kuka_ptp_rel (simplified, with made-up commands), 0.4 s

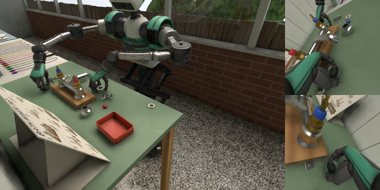R joints 97 40 -89 65 102 -53 -25, 680 -189 867, 0 -1 -100, 71 70 -1, 41, tips 15 17 125, 24 73 125, 6 73 126, -10 43 56, -22 42 51. L joints 95 58 -89 119 73 -53 20, 494 97 867, 0 0 -100, -71 71 0, 41, tips 15 -17 125, 24 -73 126, 6 -72 125, -10 -43 56, -22 -42 51. Torso joints 185. Base. Camera 943 839 1380, -61 -56 -56, -66 75 -4

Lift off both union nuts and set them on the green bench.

R: PTP_REL {A1 3.34, A2 0.47, A3 1.53, A4 1.37, A5 -0.49, A6 -4.09, A7 2.27}
R: GRIP(48.7)
R: SET_thumb({thumb_x 0.0, thumb_y -5.0, thumb_z 0.1})
R: SET_index({index_x 0.1, index_y 3.4, index_z 0.1})
R: SET_middle({middle_x 0.0, middle_y 4.3, middle_z 0.2})
L: PTP_REL {A1 3.45, A2 -0.08, A3 3.55, A4 0.06, A5 5.40, A6 -4.67, A7 -1.21}
L: GRIP(50.7)
L: SET_thumb({thumb_x -0.2, thumb_y 5.0, thumb_z 0.1})
L: SET_index({index_x 0.2, index_y -8.0, index_z 0.1})
L: SET_middle({middle_x 0.0, middle_y -6.1, middle_z 0.1})
L: SET_ring({ring_x 0.2, ring_y 0.9, ring_z 1.9})
